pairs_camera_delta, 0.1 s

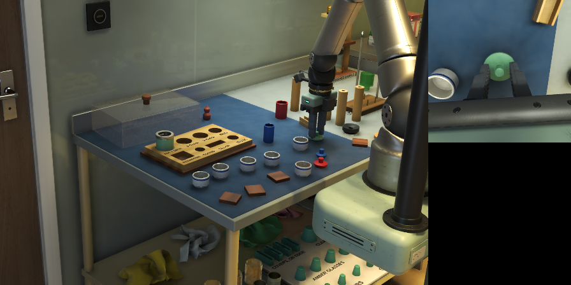R 300 -32 1931, -3 92 39, 73 -25 64, 28. Camera 738, 3 -92 -39

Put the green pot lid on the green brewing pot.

grip=-19
